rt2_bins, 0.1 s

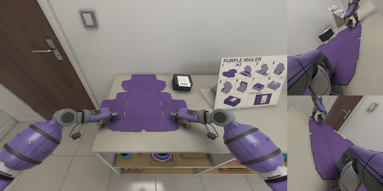R 461 -185 1, 14 19 -97, 56 80 23, 19, tips 16 23 106, 17 70 107, 6 44 74, -10 40 66. L 461 181 2, 14 -19 -97, -56 80 -24, 19, tips 16 -23 107, 17 -70 108, 6 -43 74, -10 -40 66. Base. Head 0 46. Camera 163 0 523, 70 0 -72, 0 -100 0

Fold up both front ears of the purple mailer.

0 128 131 128 128 128 128 205 128 128 128 128 128 128 128 128 128 128 128 128 128 125 129 128 128 128 204 128 128 128 128 128 128 128 128 128 128 128 128 128 128 128 128 128
